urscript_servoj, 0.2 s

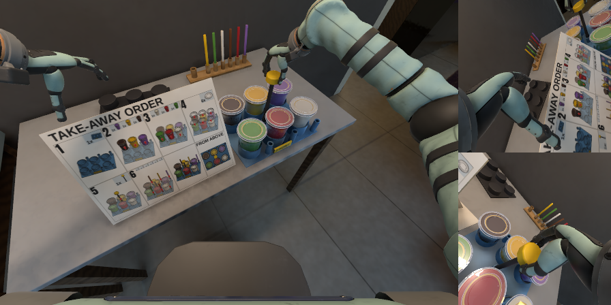R joints 73 44 -47 78 93 -81 33, 622 -135 236, -1 0 -100, 83 55 -1, 41, tips 12 10 105, 20 63 106, 5 63 105. L joints 63 102 -41 129 110 -74 59, 417 294 325, 0 -1 -100, -97 24 0, 81, tips 13 24 95, 18 -102 96, 3 -103 97. Torso joints 287. Base. Head 0 52. Camera 110 0 583, 55 0 -83, 0 -100 0
servoj([1.2786, 0.7760, -0.8254, 1.3540, 1.6262, -1.4073, 0.5691]) # right
rq_move(127) # right
set_thumb([0.012, 0.010, 0.105]) # right
set_index([0.020, 0.063, 0.106]) # right
set_middle([0.005, 0.063, 0.105]) # right
servoj([1.1068, 1.7835, -0.7145, 2.2521, 1.9210, -1.2845, 1.0303]) # left
rq_move(0) # left
set_thumb([0.013, 0.024, 0.095]) # left
set_index([0.018, -0.102, 0.096]) # left
set_middle([0.003, -0.103, 0.097]) # left
set_torso([0.287])
set_base([0.000, 0.000, 0.0000])
set_head([-0.0005, 0.9004])

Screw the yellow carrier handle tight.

servoj([1.3326, 0.7768, -0.9376, 1.4580, 1.4226, -1.5581, 1.2518]) # right
rq_move(173) # right
set_thumb([0.013, 0.023, 0.103]) # right
set_index([0.019, 0.054, 0.104]) # right
set_middle([0.005, 0.054, 0.103]) # right
servoj([1.1073, 1.7838, -0.7143, 2.2533, 1.9204, -1.2852, 1.0319]) # left
set_base([0.000, 0.000, -0.0003])
